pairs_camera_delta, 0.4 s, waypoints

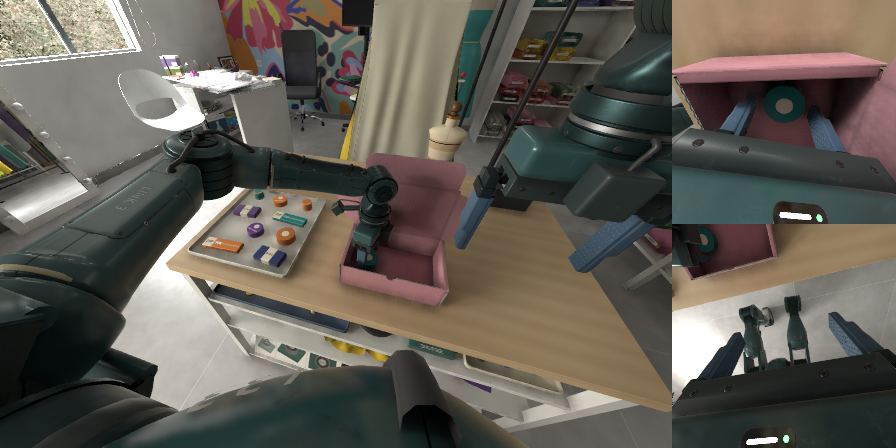R 207 26 250, 0 74 67, 96 18 -20, 110. L 83 79 576, 0 74 67, 52 -57 63, 66. Base. Head 16 42. Camera 481, 0 -74 -67

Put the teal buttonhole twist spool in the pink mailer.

R: position x=+0 y=+0 z=+0 | L: position x=-44 y=-51 z=-38 rotation rx=+2.9 ry=+5.2 rz=+7.2 | base forward=+0 left=+0 turn_left=+0.0 | head pan=-0.1 tilt=+0.0
